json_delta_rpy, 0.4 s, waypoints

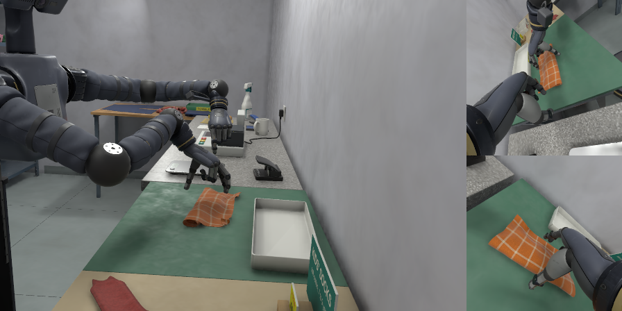R 555 54 57, 2 0 -100, 100 -1 2, 96, tips 15 -12 123, 24 105 124, 6 106 125, -10 40 66, -22 39 60. L 555 263 129, 1 -3 -100, -17 99 -3, 22, tips 15 -21 124, 15 -73 125, 6 -43 74, -10 -40 66, -21 -39 60. Base. Camera 675 -1093 435, -4 97 -23, 100 5 5

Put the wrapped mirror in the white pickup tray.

{"right": {"position": {"x": 6.6, "y": -3.0, "z": -33.4}, "rotation": {"roll": -0.2, "pitch": 0.5, "yaw": -2.5}, "grip": 0.94, "thumb": {"thumb_x": -0.1, "thumb_y": 4.7, "thumb_z": 1.7}, "index": {"index_x": -0.1, "index_y": -4.7, "index_z": 1.5}, "middle": {"middle_x": -0.1, "middle_y": -4.9, "middle_z": 0.0}, "little": {"little_x": 0.3, "little_y": 0.1, "little_z": 0.2}}, "left": {"position": {"x": 0.5, "y": 0.2, "z": -0.3}, "rotation": {"roll": 0.2, "pitch": -0.2, "yaw": -0.6}, "thumb": {"thumb_x": -0.1, "thumb_y": 0.1, "thumb_z": -0.1}, "index": {"index_x": -0.1, "index_y": 0.9, "index_z": -0.2}, "middle": {"middle_x": -0.1, "middle_y": -0.3, "middle_z": -0.3}, "ring": {"ring_x": -0.1, "ring_y": -0.1, "ring_z": -0.1}, "little": {"little_x": 0.4, "little_y": 0.1, "little_z": 0.1}}, "base": {"forward": -0.1, "left": 0.0, "turn_left": 0.0}}
